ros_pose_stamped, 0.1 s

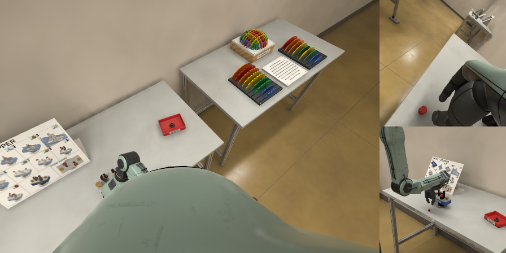R 322 290 70, 0 0 -100, -49 87 0, 10, tips 20 36 148, 21 77 150, 8 53 90, -13 48 80. Base. Camera 99 -10 988, 53 -8 -85, -15 -99 0
pose: {position: {x: 0.3217, y: 0.2896, z: 0.0698}, orientation: {x: -0.254, y: 0.967, z: 0.000, w: 0.000}}
gripper: {position: 0.0100}
thumb: {thumb_x: 0.0197, thumb_y: 0.0356, thumb_z: 0.1485}
index: {index_x: 0.0209, index_y: 0.0769, index_z: 0.1499}
middle: {middle_x: 0.0083, middle_y: 0.0526, middle_z: 0.0895}
ring: {ring_x: -0.0132, ring_y: 0.0481, ring_z: 0.0796}
base: {forward: 0.0000, left: 0.0000, turn_left: 0.000}

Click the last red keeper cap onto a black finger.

pose: {position: {x: 0.3150, y: 0.2860, z: 0.0579}, orientation: {x: -0.254, y: 0.967, z: 0.000, w: 0.000}}
gripper: {position: 0.0103}
thumb: {thumb_x: 0.0198, thumb_y: 0.0360, thumb_z: 0.1485}
index: {index_x: 0.0208, index_y: 0.0766, index_z: 0.1499}
middle: {middle_x: 0.0082, middle_y: 0.0528, middle_z: 0.0897}
ring: {ring_x: -0.0132, ring_y: 0.0481, ring_z: 0.0797}
